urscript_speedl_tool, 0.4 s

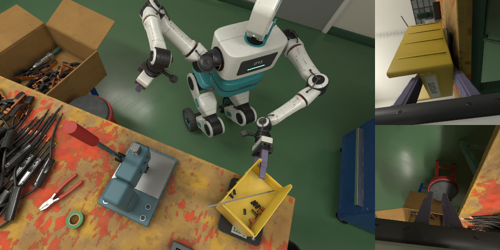R -163 763 594, -41 89 21, -45 0 -89, 24. L 346 857 221, -25 0 -97, 0 100 0, 68. Camera 1659, 5 88 47, 100 -6 0

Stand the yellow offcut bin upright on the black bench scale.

speedl(in_tool([0.000, 0.000, 0.000, 0.00, 0.00, 0.00]), a=5) # right
rq_move(208) # right
speedl(in_tool([-0.001, 0.002, 0.001, -0.03, 0.00, 0.02]), a=5) # left
rq_move(89) # left
